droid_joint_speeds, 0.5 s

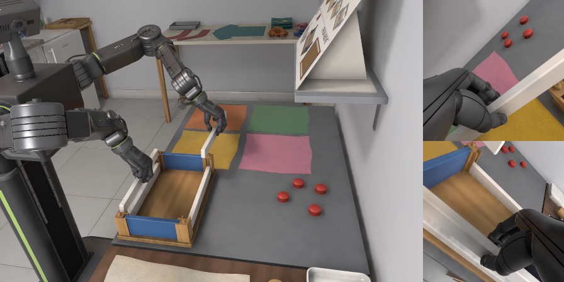R joints 113 25 -121 133 64 -70 114, 386 -47 92, -18 1 -98, 98 -1 -18, 9, tips 12 26 104, 19 47 105, 5 48 105, -8 36 47, -18 35 43. L joints 111 47 -120 107 62 -54 72, 573 196 126, 1 0 -100, -100 1 -1, 9, tips 13 -26 105, 21 -47 106, 5 -49 105, -8 -36 47, -18 -35 43. Torso joints 644. Base. Camera 812 -799 713, -21 83 -52, 98 21 -7

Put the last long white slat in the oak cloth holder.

[0.00, -0.08, -0.08, 0.10, -0.25, -0.10, 0.25, 1.00, 0.000, 0.000, 0.000, 0.000, 0.000, 0.000, 0.000, 0.000, 0.000, 0.000, 0.000, 0.000, 0.000, 0.000, 0.000, 0.00, 0.00, 0.00, 0.00, 0.00, 0.00, 0.00, 1.00, 0.000, 0.000, 0.000, 0.000, 0.000, 0.000, 0.000, 0.000, 0.000, 0.000, 0.000, 0.000, 0.000, 0.000, 0.000, 0.000, 0.000, 0.000, 0.000]
